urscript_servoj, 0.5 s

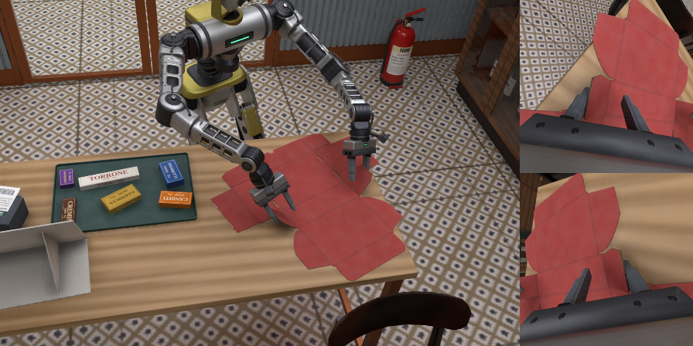R joints 88 35 -102 65 -88 43 36, 666 -204 48, 51 26 -82, -2 -95 -32, 56. L joints 62 15 -47 59 50 -67 -148, 673 103 47, 49 -29 -82, -3 -95 32, 56. Torso joints 320. Base. Camera 1503 -979 1377, -55 44 -71, 58 81 5
servoj([1.5325, 0.6149, -1.7747, 1.1279, -1.5322, 0.7442, 0.6367]) # right
rq_move(124) # right
servoj([1.0875, 0.2653, -0.8191, 1.0287, 0.8641, -1.1755, -2.5889]) # left
rq_move(125) # left
set_torso([0.320])
set_base([0.000, 0.000, 0.0000])

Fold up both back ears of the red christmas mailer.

servoj([1.6031, 0.5018, -1.8249, 1.1398, -1.5759, 0.7793, 0.7956]) # right
rq_move(140) # right
servoj([1.1492, 0.1495, -0.8609, 0.9920, 0.8017, -1.2111, -2.4897]) # left
rq_move(139) # left
